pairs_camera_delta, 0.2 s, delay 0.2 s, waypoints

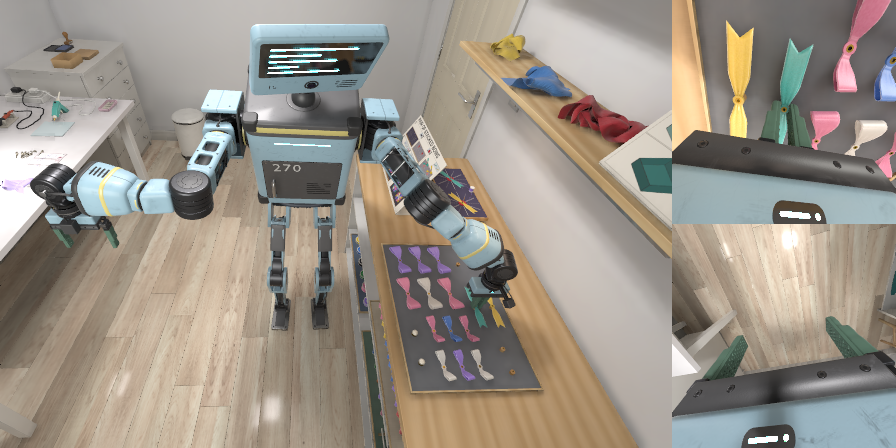R -681 52 943, -8 72 69, 99 2 10, 110. L 472 270 1134, -8 72 69, -100 -3 -9, 12. Base. Camera 969, 8 -72 -69

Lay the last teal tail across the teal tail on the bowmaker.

R: position x=+0 y=+0 z=+0 rotation rx=+0.0 ry=+0.1 rz=-0.1 | L: position x=+6 y=-35 z=-24 rotation rx=+0.3 ry=-0.8 rz=-0.6 grip=-4 | base forward=+0 left=+0 turn_left=+0.0
